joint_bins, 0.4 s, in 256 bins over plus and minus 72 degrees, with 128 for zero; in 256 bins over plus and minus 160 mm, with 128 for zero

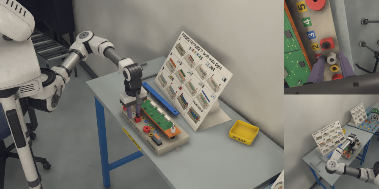R joints -48 103 78 126 73 92 1, 599 -111 51, 0 0 -100, -99 -17 0, 32. Torso joints 535. Base. Camera 178 -1259 1097, 30 74 -61, 93 -37 0

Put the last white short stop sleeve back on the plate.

128 128 128 127 127 128 128 7 128 128 128 128
